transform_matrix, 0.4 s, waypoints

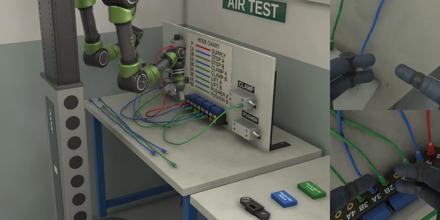R 467 -30 966, 25 26 -93, 35 87 34, 24, tips 0 -21 130, 12 20 130, -12 20 130. L 439 417 985, 15 -32 -93, -39 85 -36, 24, tips 0 21 129, 12 -20 130, -12 -20 130. Base. Camera -681 -2018 1776, 44 83 -35, 88 -47 -1
right matrix: -0.903 0.347 0.253 0.467 0.409 0.875 0.260 -0.030 -0.131 0.339 -0.932 0.966; gripper: 0.024; thumb: 0.000 -0.021 0.130; index: 0.012 0.020 0.130; middle: -0.012 0.020 0.130
left matrix: -0.911 -0.385 0.149 0.439 -0.413 0.852 -0.322 0.417 -0.003 -0.355 -0.935 0.985; gripper: 0.024; thumb: 0.000 0.021 0.129; index: 0.012 -0.020 0.130; middle: -0.012 -0.020 0.130
base: 0.000 0.000 0.000

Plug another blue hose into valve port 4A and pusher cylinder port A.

right matrix: -0.590 0.692 0.415 0.405 0.802 0.561 0.205 -0.086 -0.090 0.454 -0.886 0.962; index: 0.012 0.021 0.131; middle: -0.012 0.020 0.131
left matrix: -0.607 -0.769 0.201 0.358 -0.794 0.589 -0.148 0.438 -0.005 -0.249 -0.968 0.975; middle: -0.012 -0.020 0.131
